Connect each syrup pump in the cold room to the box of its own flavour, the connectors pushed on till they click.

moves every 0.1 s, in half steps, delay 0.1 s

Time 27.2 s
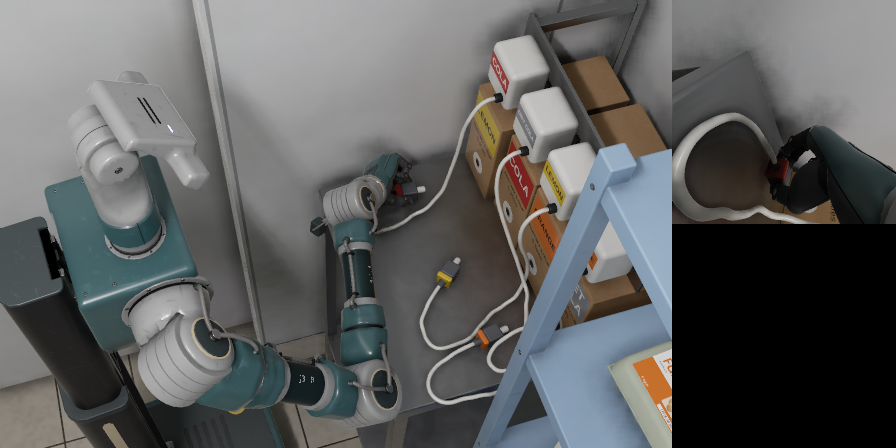C560 R531871481569571512482502598023t515527624i524565625m506565625r490540560l479539554e509844370

R507444466490494498500
R513444449487494499500r500501498l500501498
R522452438486494499500t502523492i498487496m500490496
R529464436486494499500t503526491i498485495m500488495l500501499
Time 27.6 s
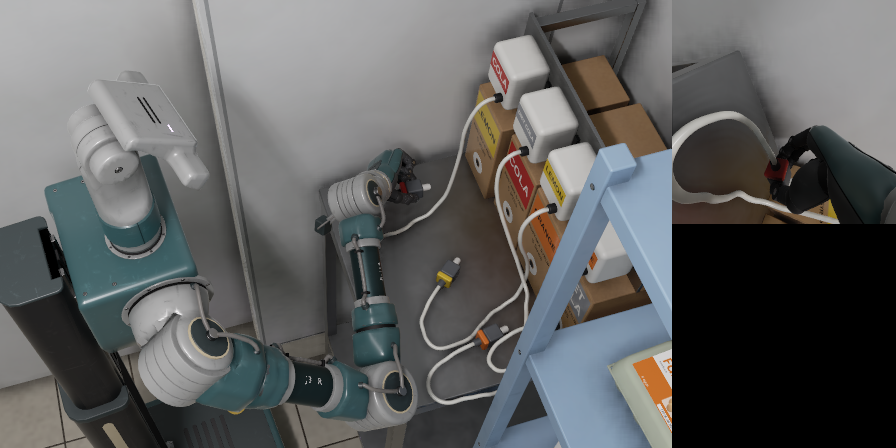C560 R533860474570571510479508597023t515527624i523565625m506565625r490540558l479541552e515838367

R544478448486494499500t503529490i498484495m499487495r500501499
R555486463487494499500t503527490i498485495m499488495
R557494479489494500500t503524492i498487496m499489496r499501499l500501499
R554498489492496499500t502522493i499488496m500491496r499501499
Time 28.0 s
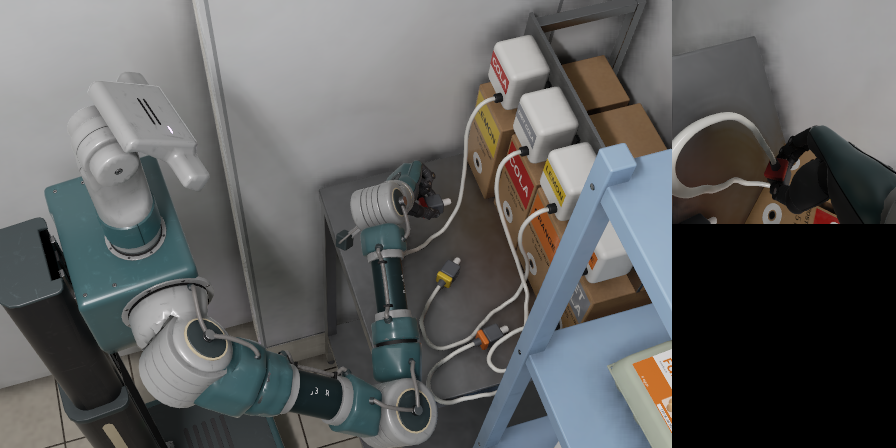C560 R542854463570571506474518595022t515527624i523565625m506565625r490541557l478541551e521831358

R540498496r499502499
R524500499498500499500
R509500499498500499500
hold
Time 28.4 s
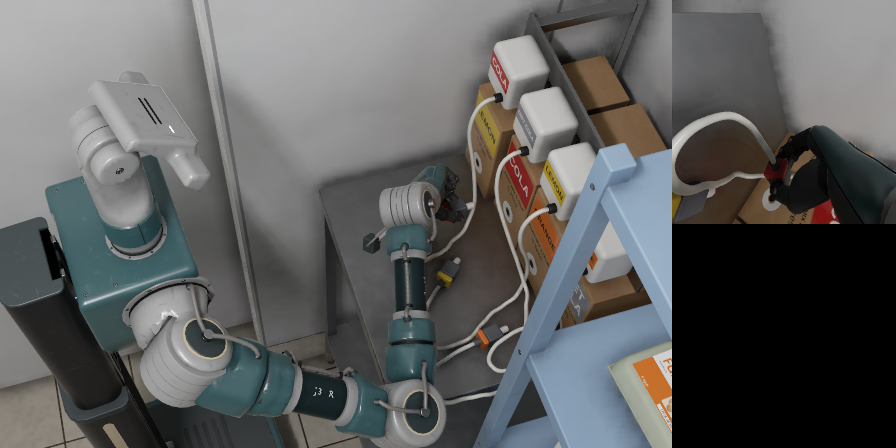C560 R552855461570571504472521594022t515527624i524565625m507565625r490543556l478542550e523827357

R497498501
hold
hold
Re489520506
Re471548514
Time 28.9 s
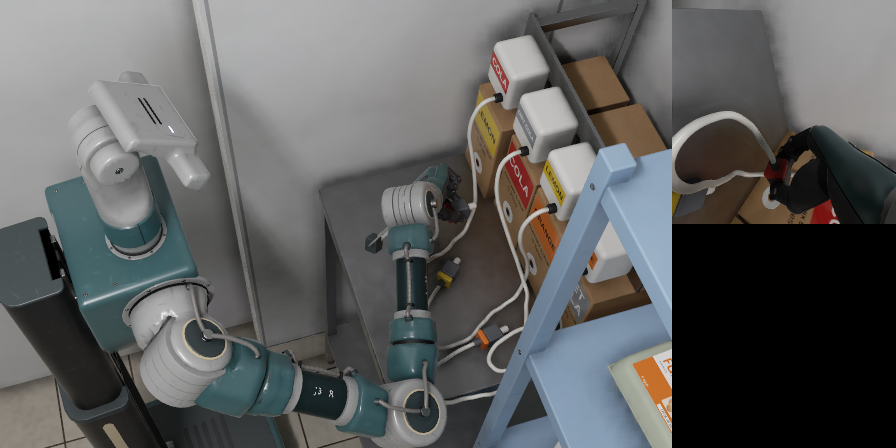C560 R552854461570571504472522594022t515527624i524565625m507565625r489543556l478542550e523827357

Re457564522
R497498503e451564528
Re448560534
Re445556537
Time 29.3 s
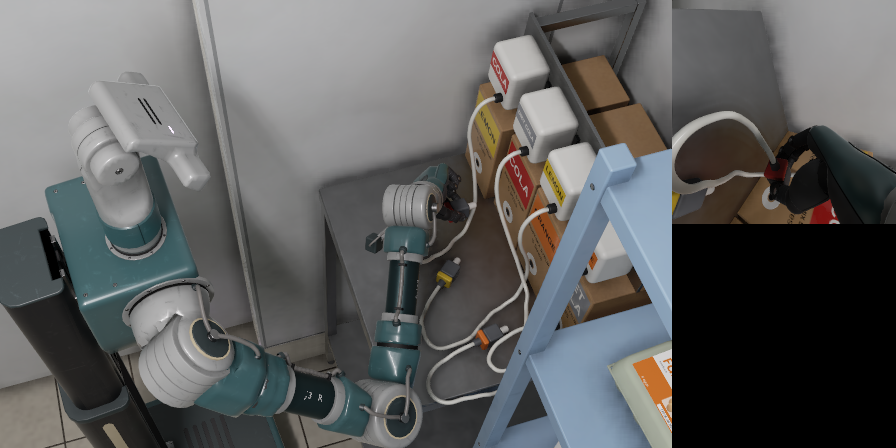C560 R552854461570571504472522594022t515527624i524565625m507565625r489543556l478542550e515838361

R500500500e444552540
Re455538532
hold
hold
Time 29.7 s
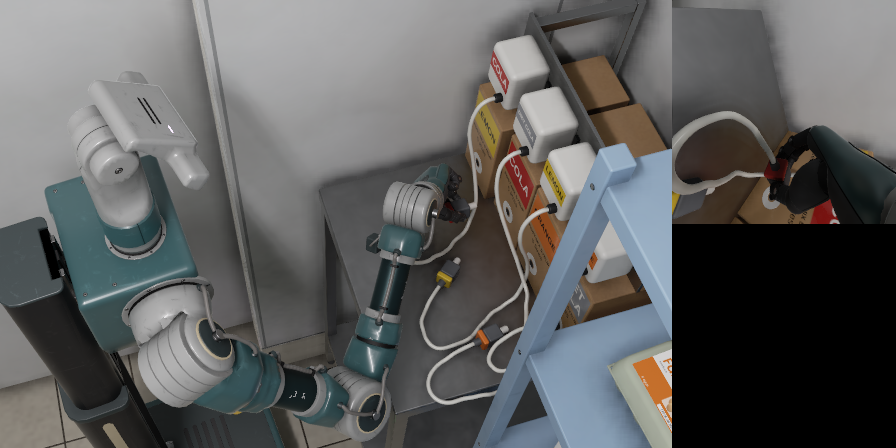C560 R552855461570572504472522593022t515527624i524565625m507565625r489543556l478542550e504849368

R499498497510500502500e503500482
R503500493521502508500
R507502488535504514500
R510502487545504517500
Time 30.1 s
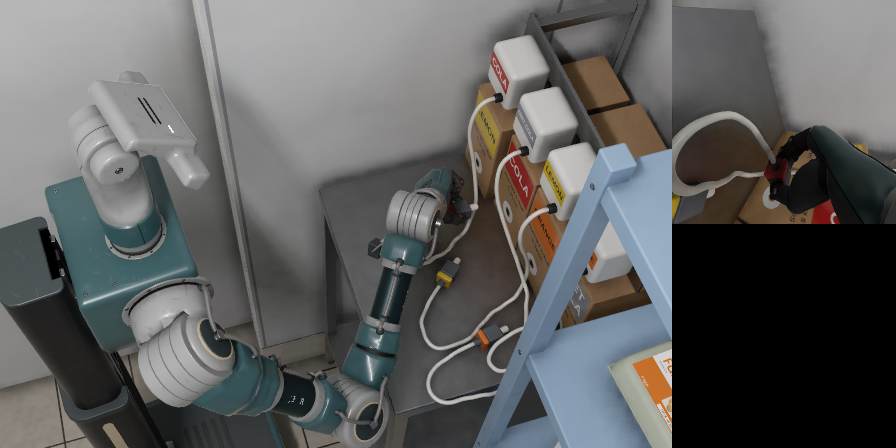C560 R553855460567573511472511595022t515527624i524565625m507565625r489543556l478542550e503850366

R510502485548504519500
R510502485548504519500
R511506483548504519500
R512506485548504519500
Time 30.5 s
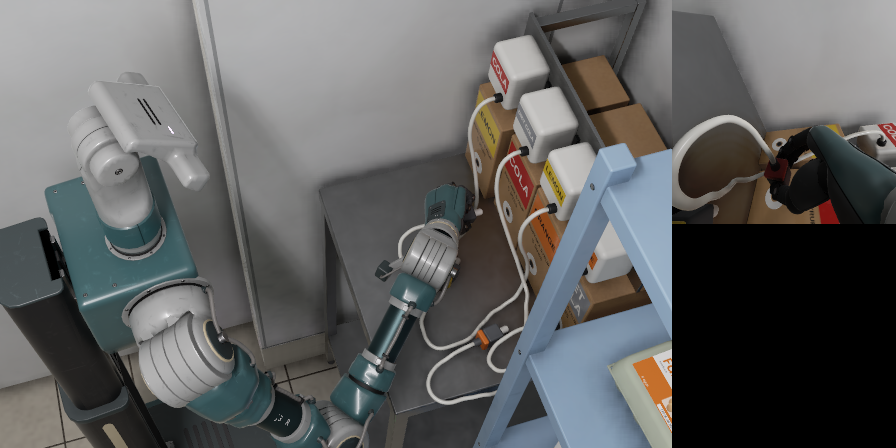C560 R555856458557574535477474594022t515527624i524564625m507565625r489543556l478542550e496856356

R517508489542504519500
R521512495532504517500t504525492i497486496m499489496
R529518507516502513500t504528490i497485495m499488495
R534522517505500508500t504531488i497483494m499486494
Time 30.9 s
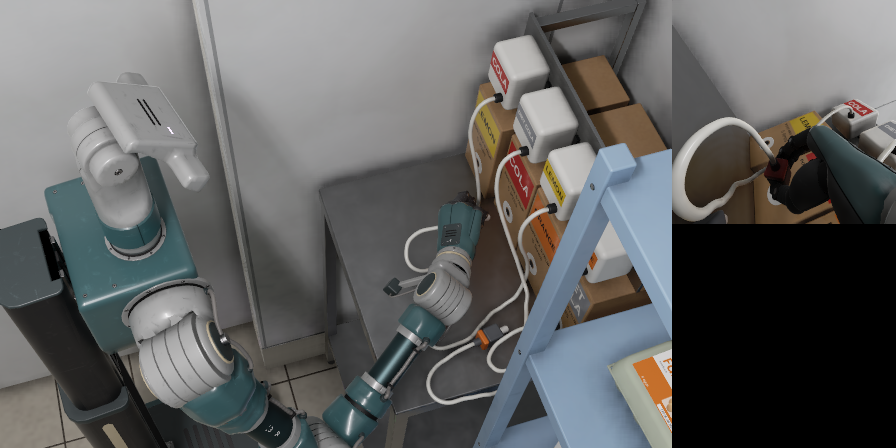C560 R559858456549569553485447583022t515527624i524565625m507565625r489543556l478542550e490858351

R533518521502500501500
R524514520503500493500m499487495
R514510514502500488500t503523493i499487496m499490497
R506506511502500488500t503521493m499491497
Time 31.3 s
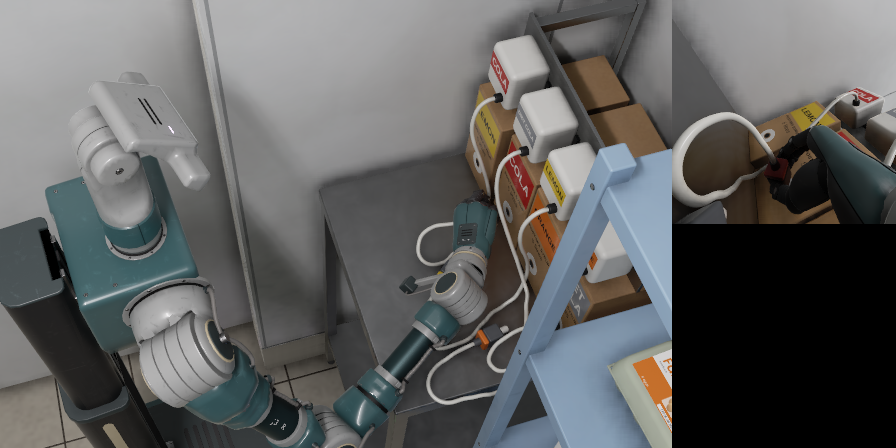C560 R565862460550567555484445582022t515528624i523565625m506565625r489543556l478542550e494857354

hold
Ri498488496
hold
hold
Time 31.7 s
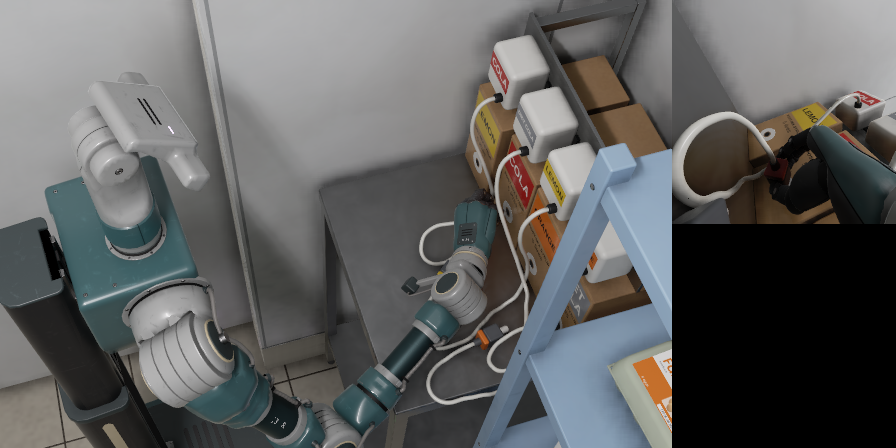C560 R566863461552565555482445581023t516527624i524565625m506565625r489543556l478542550e493857355

hold
R502502505
R509506510
R513504510
R515502506
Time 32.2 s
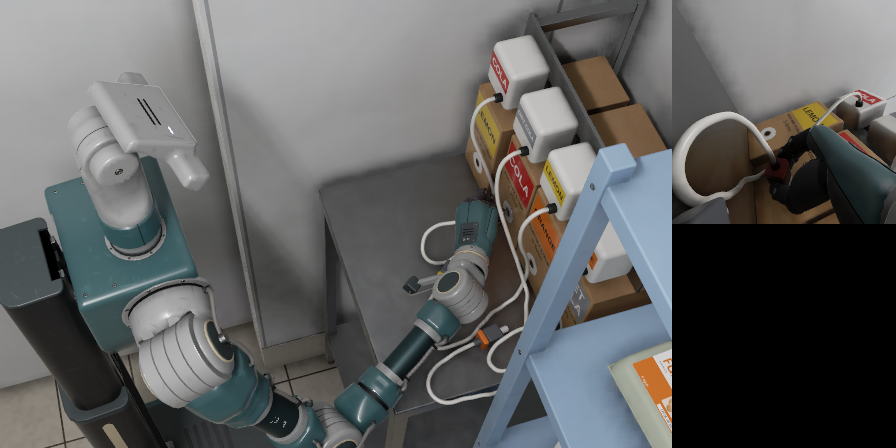C560 R567864462552565555482445582023t516527624i524565625m506565625r489543556l478542550e494857357

R515498506
R515498506t501523493i498486496m500490496
R514498503501502498500t500526491i498485495m500489496
Rt499529489i497483494m500488495
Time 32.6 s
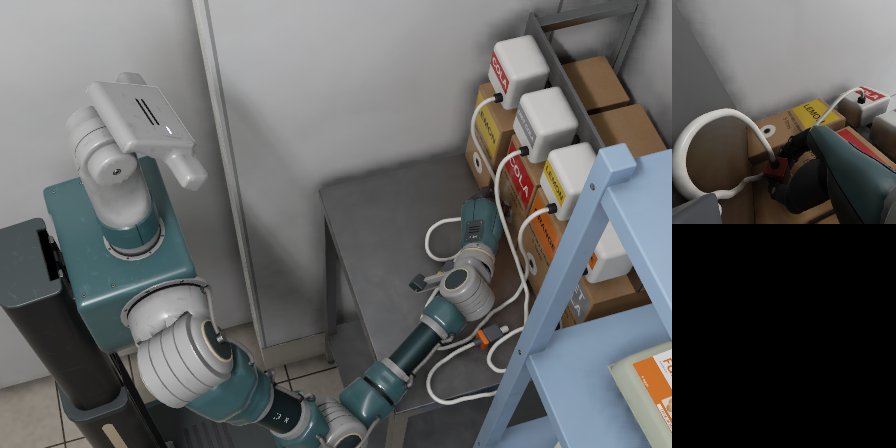C560 R570864463552565556481445582022t518527624i524565626m506564625r489543556l478542550e496855358

Rt500530489
Ri497483494
Rt500535486i497480493m499485494l501499501
R508500501500496496500t504550471i496471487m498477488r500500501
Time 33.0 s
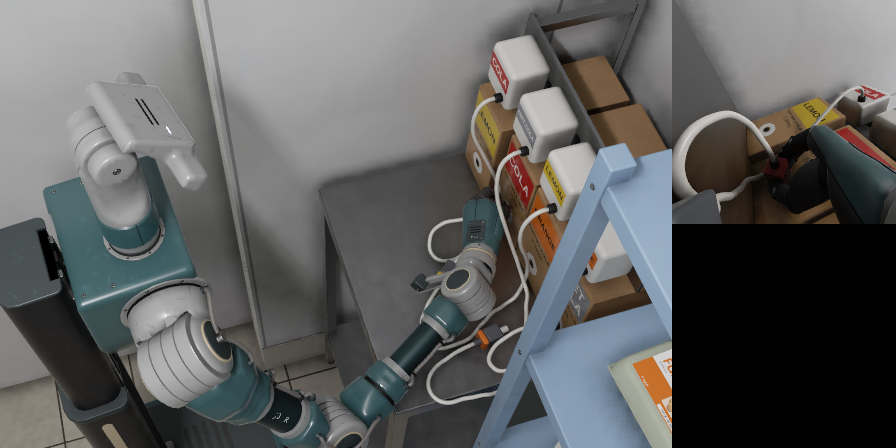C560 R570864463552565556482445581022t517528624i524565625m507564625r489543556l478542550e496855359

R513502499501488492500t506555463i495467484m498473485
R518502498502486488500t506557461i495466483m496472484
R522500500504486489500r500500499
R525502501504488489500
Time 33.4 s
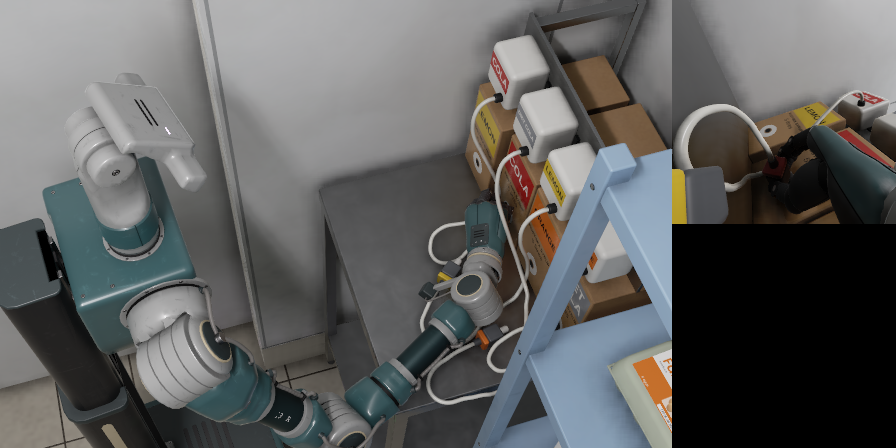C560 R571864463551561561472445579021t518529624i524564625m508564624r490543557l478541551e498854359

R529500503504490489500t506556461
R525500503501492492500
R525502503500496494500
R528502505502496494500
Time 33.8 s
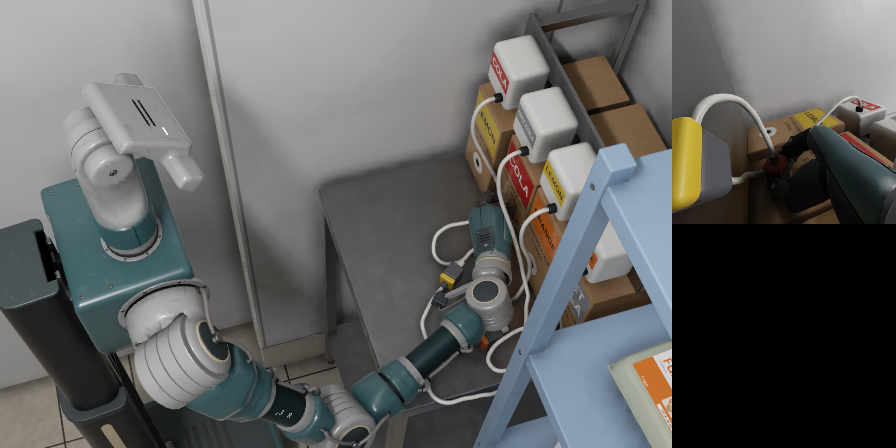C560 R573864463548558566462446575020t522530623i524566626m507564624r490543556l478541551e500853362

R533504504502496494500
R532504506502500494500
hold
R528504506501504498500
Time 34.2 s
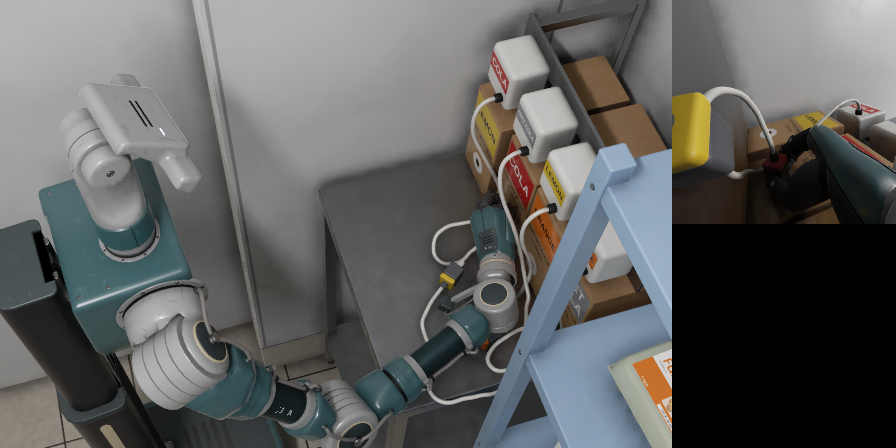C560 R573864463547556568458446573020t524531623i524567626m507564624r490543556l478541551e501852363

hold
hold
R518502505
R507500503501504498500
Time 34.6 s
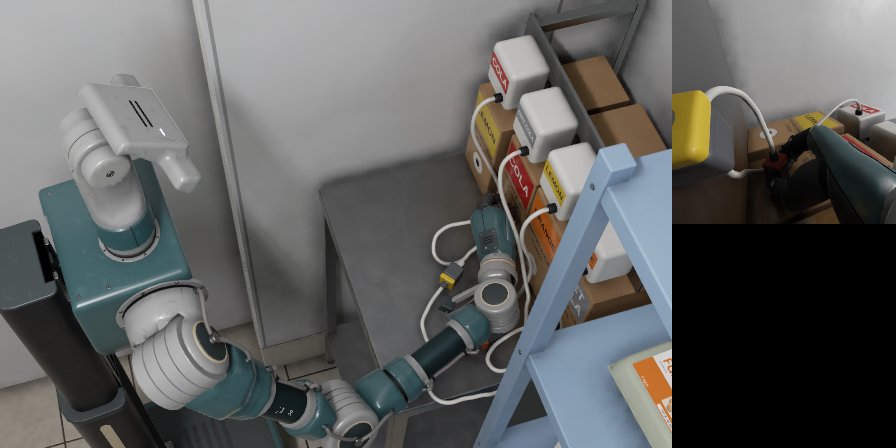C560 R573864463546556569457446573019t525531623i524567626m507564624r490543556l478541551e501852363

R497500501501502498500
R488498498
R488498498500500500500
hold
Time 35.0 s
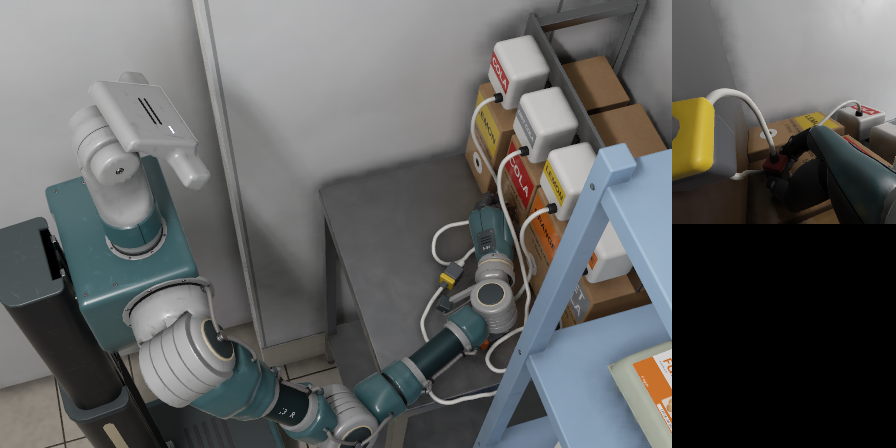C560 R573864463548556568458446573020t523531623i524567626m506564625r490543556l478541551e500853362

Rt502553464i495465483
hold
R492498499t502547472i496470488m499477488
Rt499520493i498488497m499491496
R494498500501500498500t500499500i499500500m501501500
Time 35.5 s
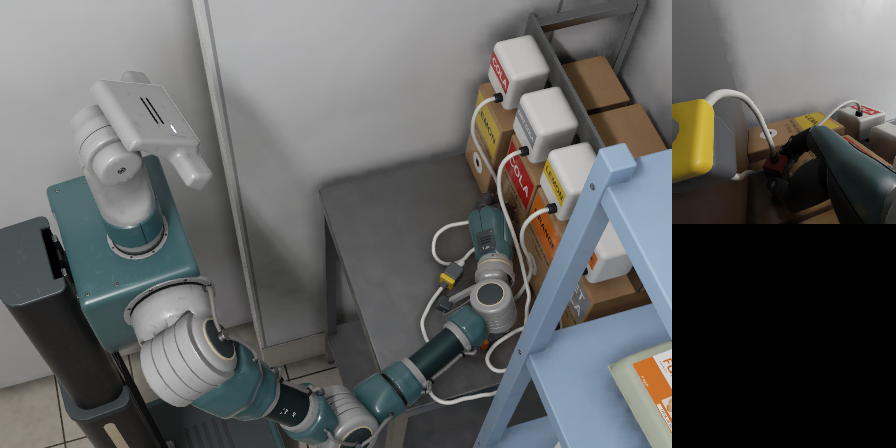C560 R572864463548556568458446573020t523530623i525567626m502563624r490543556l478541551e499853361

Ri499501500
Rt500499499i500502500m501502500
R494496493t500500499i500502500m501502500
R492490486498498499500t499496500i500505500m501505500r500500501l500500501
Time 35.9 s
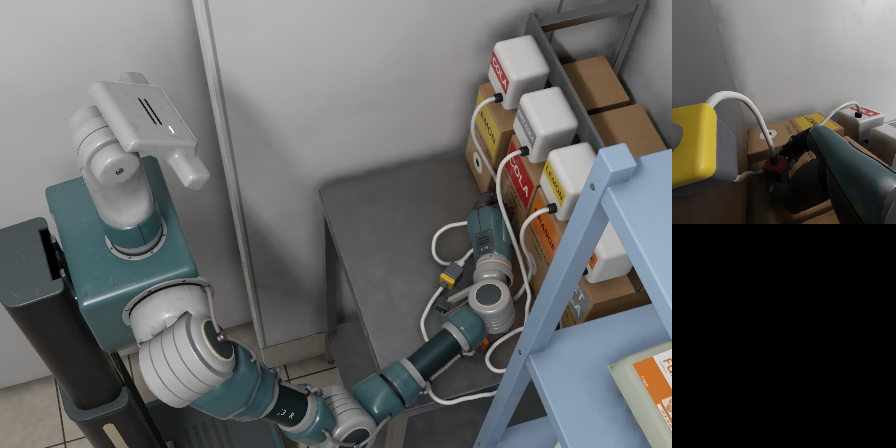C560 R572864463548555568458446573025t523527624i523569626m505566625r490543556l478541551e499854361

R485482473494496498500t495489501i500508499m501511500r500500503
R475472460493494495500t494486501i500513499m501515500r500499503l500498505
R458464447488490491500t494489501i500509499m500511500r500498506l500499503
R441458441483486489500i500504499m500505500r500499504
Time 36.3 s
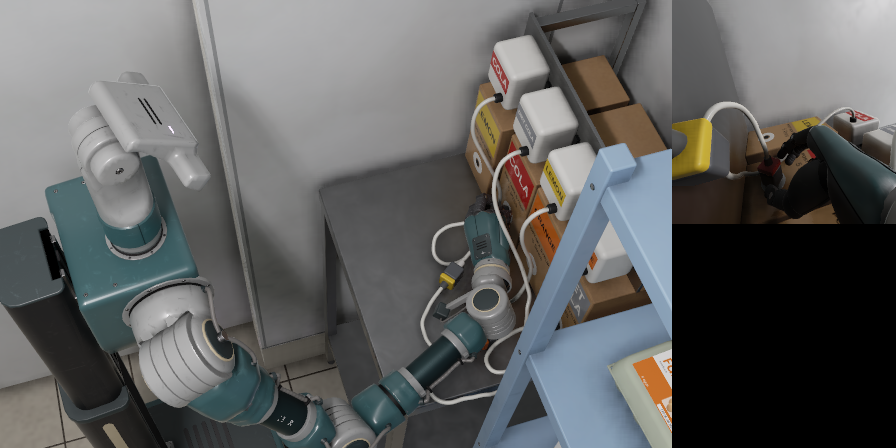C560 R569861457547556568455449574044t519518624i523578626m506577625r490542559l478541553e499853355

R425456439477482487500i500499500r500500504l501498503e507474410
R412458438472478483500r500500502l501498503
R410466433469474481500t499500500r500500502l501499503
R413476425469474481500r500500502
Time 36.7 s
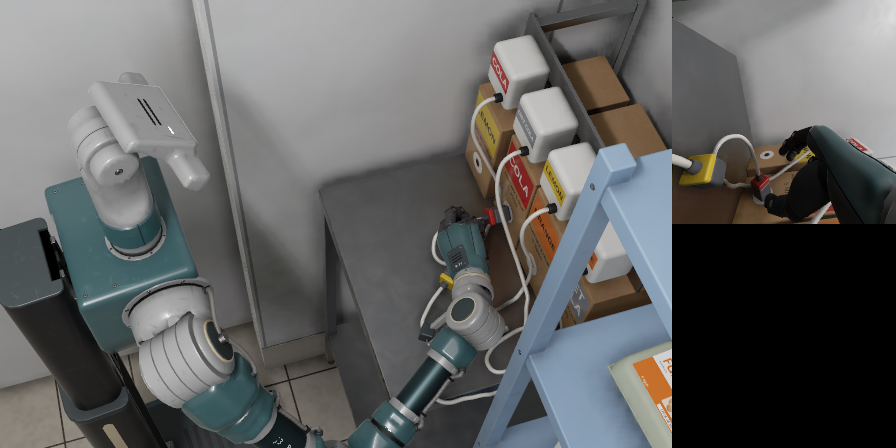C560 R555852444546562564442466574054t516512625i523582625m506582625r490541564l479538557e499849336

R423492416470476482500r500500502
R433508414472476483500r500499501l500500501
R450524429476480484500
R469538454481484488500
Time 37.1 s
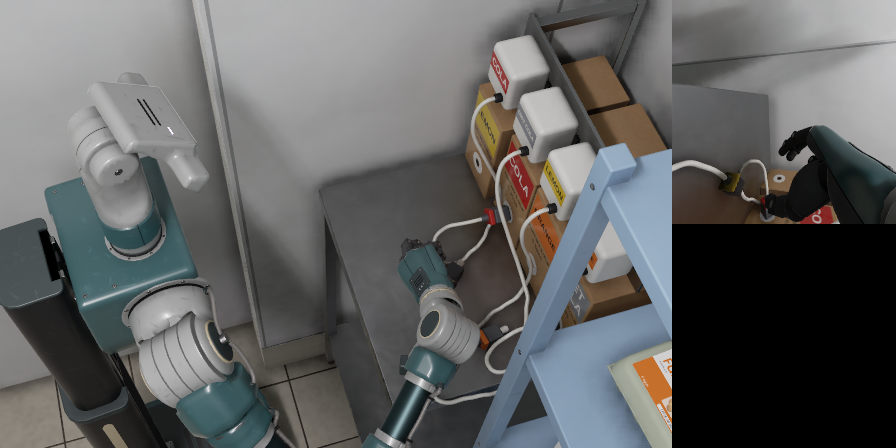C560 R540850426544569558427490567054t515512625i523581626m506582625r490541566l479539559e497841318

R491544486490490494500
R508542512494494498500
R513530522
R512516520
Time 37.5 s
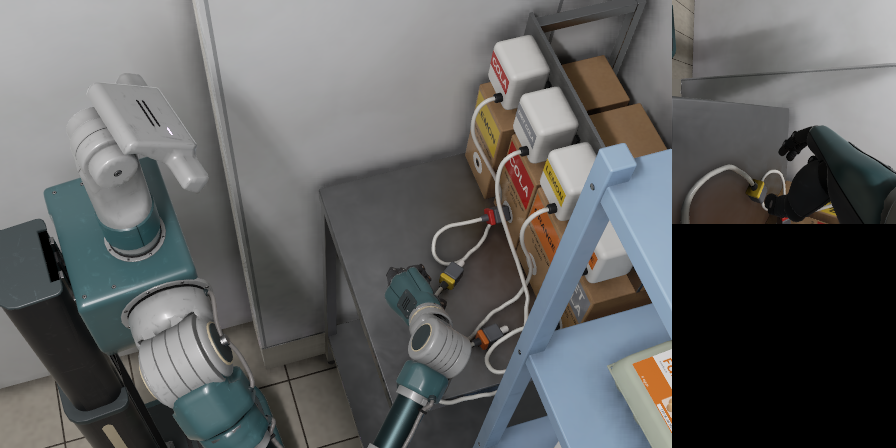C560 R537858421543571555421500561054t515512625i523581626m506582625r490540566l479538559e496839315

R506506511
hold
hold
R503516499t500502500i500498500m500498500
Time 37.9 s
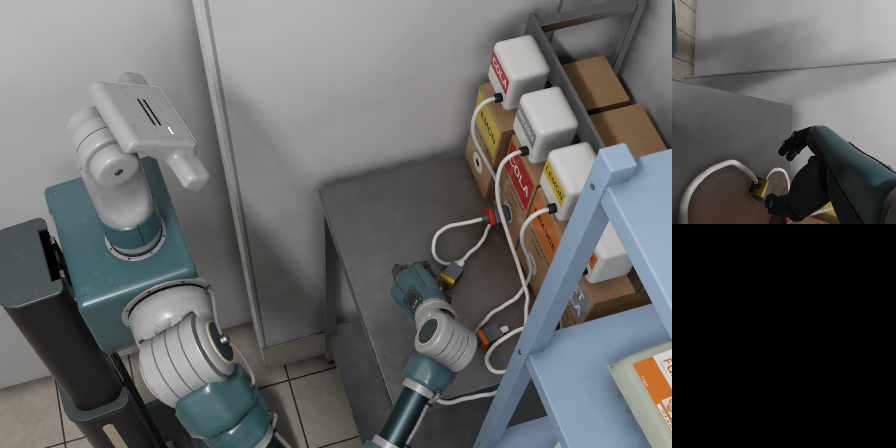C560 R539861424543572555421500561054t515512625i523581626m506582625r490540566l479538559e497841318

R508532501t500505500i500495500m500495500
R519544516
R530544533502498501500t500505500i500495500m500495500
R538534547t500504500i500495500m500495500
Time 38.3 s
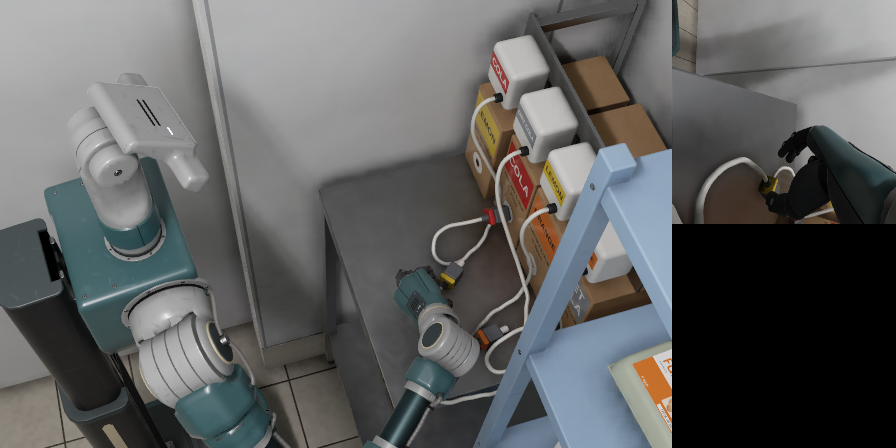C560 R541866424543572555421500561047t515516625i523577626m506578625r490540566l479538559e496843320

R538518551t500504500i500494500m500495500
R528508543t500504500i500494500m500495500
R519506529t500504500i500494500m500495500
R508504514t500505500i500494500m500495500
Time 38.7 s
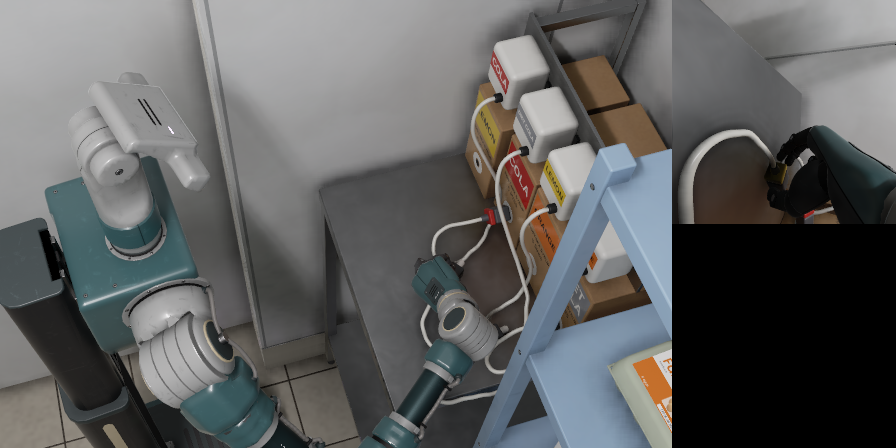C560 R549872434542571556420499560036t515520625i523571626m506572625r490540566l479538559e501845331

Rt500505500i500494500m500495500
Rt500505500i500494500m500495500
Rt500501500i500499500m500495500
Rm500495500
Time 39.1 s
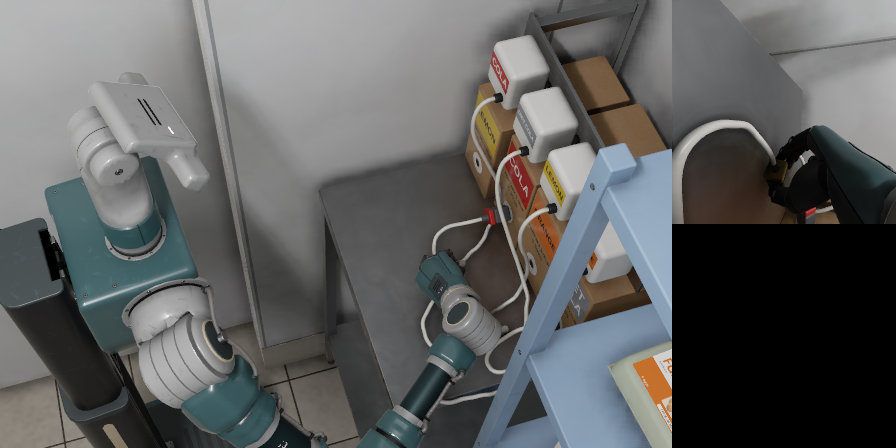C560 R550872436542571556420500560026t515524625i524565626m506566625r490540566l479538559e502846333

Rt500510498i499494499m500498499l500501500
Rt501519495i499490497m500495497r500500497l501501498
Rt502526492i499487496m499492496
Rt502524493m499491496r500500497l501501497
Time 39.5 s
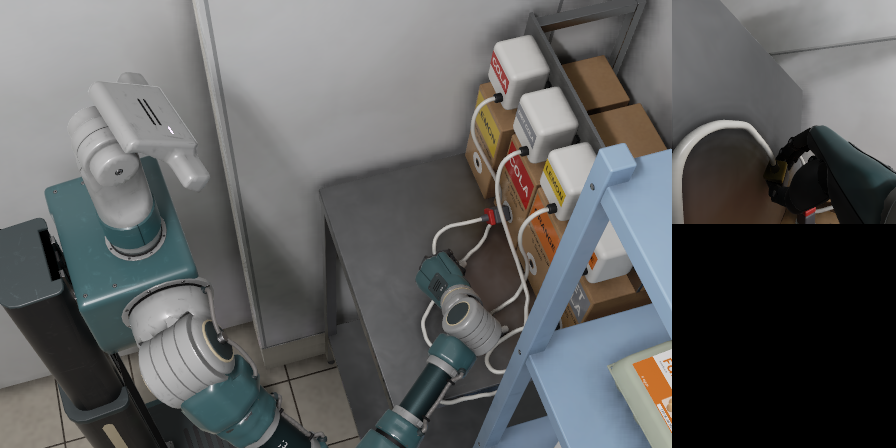C560 R550872436542571556420500560024t515525625i523564626m506564625r490540565l479539559e502846333

Ri498487496m499490496r500500497
Rt503527491i497485495m500488495l500500498
R493494495t504532488i497483494m500486494r500500497l500500498
R487490489l500500498
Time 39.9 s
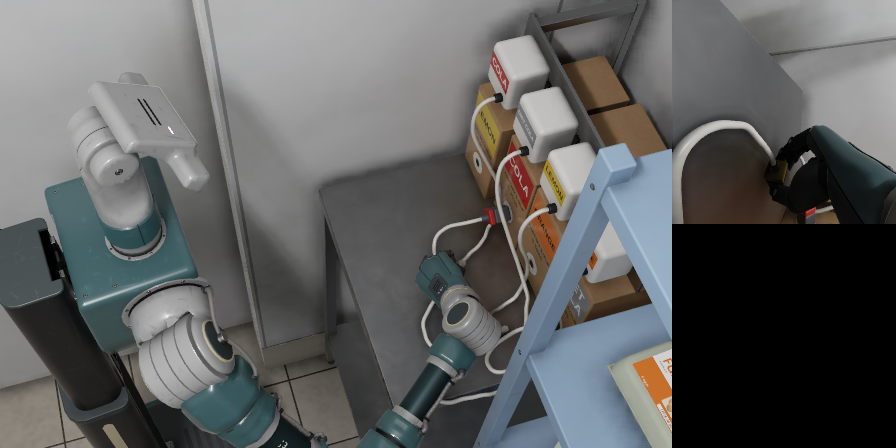C560 R550872436542571556420500560022t515526625i524563626m506564625r490540561l479540555e502846333

R479480477t504532488m499486494r500501497l500501498
R472468468r500501497l500501498
R467452470498502499500
R465438484498506499500
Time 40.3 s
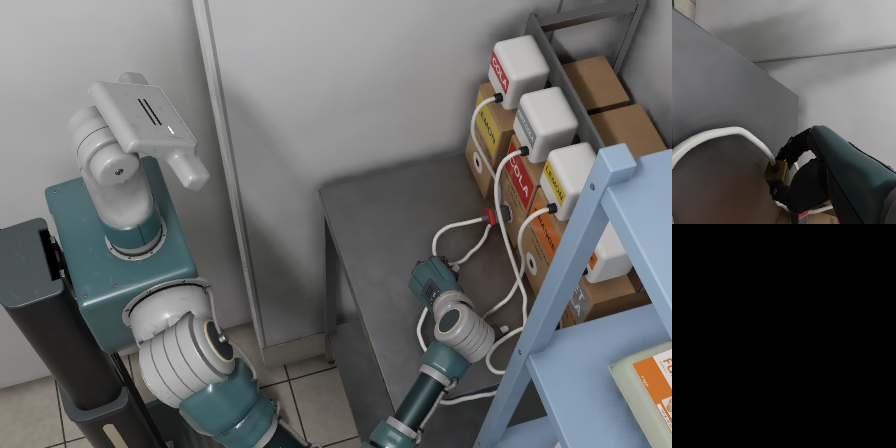C560 R546867430542571556420500560022t515527624i524563626m507564625r490541558l478541553e500844327

R468428511500512500500t505532488r500501499l500501499
R471428540500516500500
R474440567500522500500
R473458586500528500500i497482494r499501499
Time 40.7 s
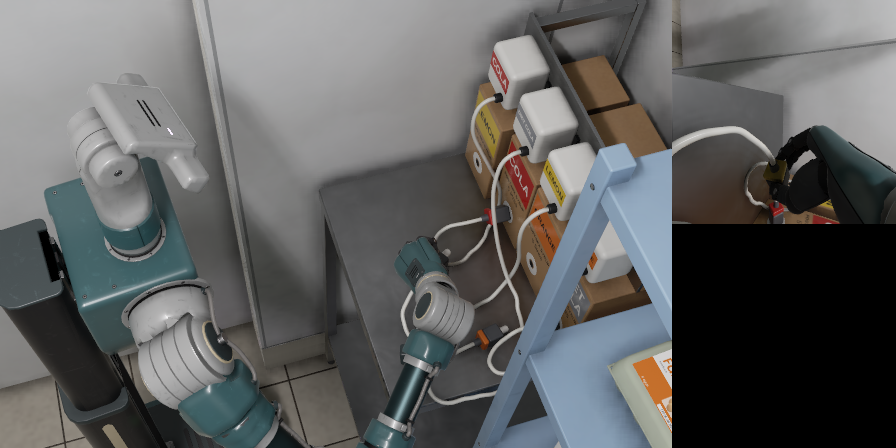C560 R540853434548571551427501568022t515527625i524563626m507564625r490542557l478542551e502842325

R471478596501530498500e508532589
R471492602501532498500e496540604
R471500607501532498500e488538613
R474502606501532498500
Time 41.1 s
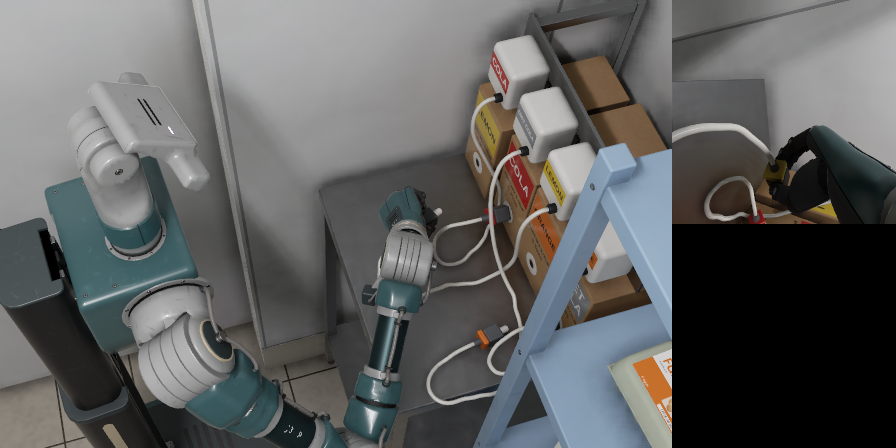C560 R535849454559571539443501582022t515527625i524563626m507564625r489542556l478542551e504847344

R485506599501530498500
R499508592500528500500e493504594
R520510581500524500500e517480571
R538512568501520498500e534464550
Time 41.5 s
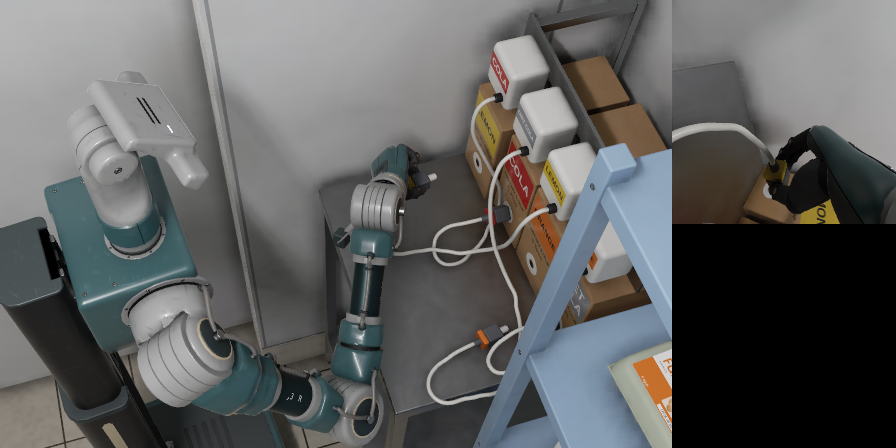C560 R534849474566570526462501592022t515527625i524563626m507564625r489542556l478542551e502851367

R549514556501514498500e527468541
R547514544500510500500e513480539
R535512531500508500500e505488530
R521508519e502494518
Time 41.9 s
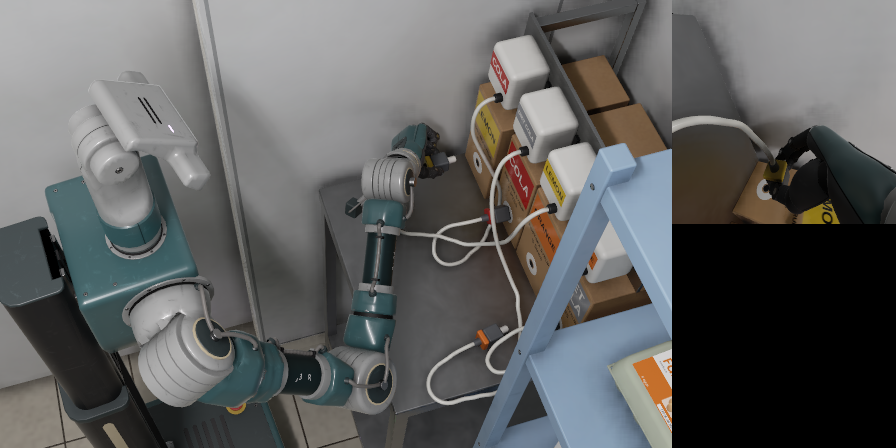C560 R544852485569570520471501596022t515527625i524563626m507564625r489542556l478542551e507845377

R508502507500502500500e502498507
hold
hold
hold
R503512503
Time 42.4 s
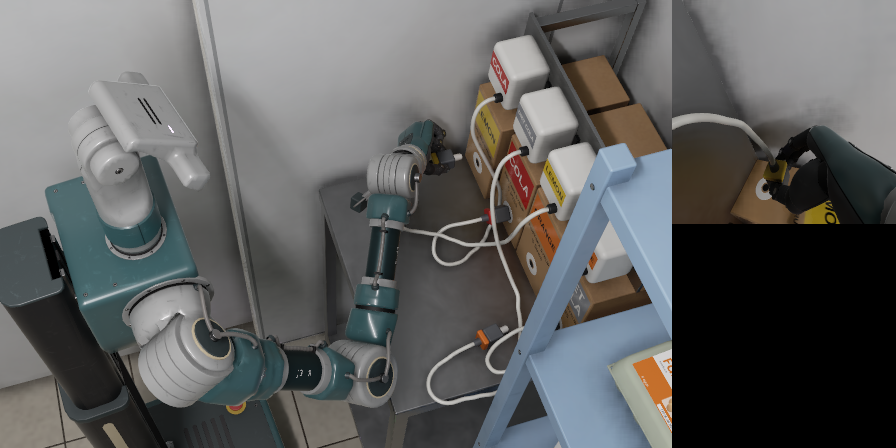C560 R546853486569570519473501596022t515527625i524563626m507564625r489542556l478542551e507844379

R509524505499500502500
R514536508499498504500
R518540509499498504500
R520534510
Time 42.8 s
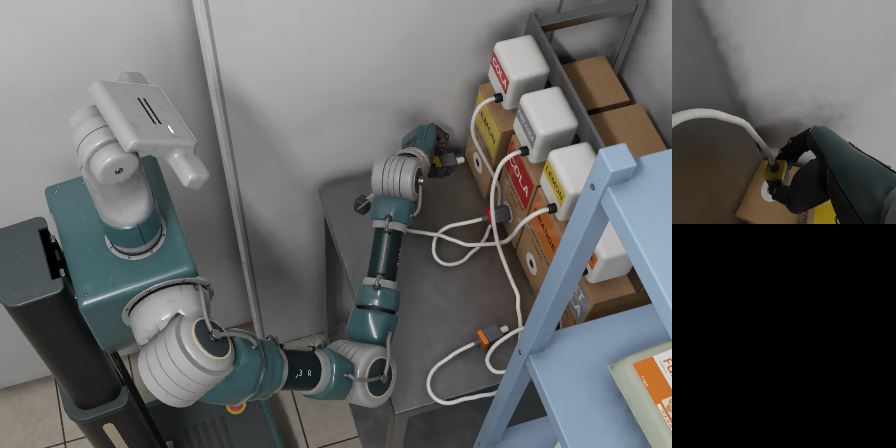C560 R548857487568571519472501596022t515527625i524563626m507564625r489542556l478542551e507845379

R521522508
R519510507
R513504505
R506500502
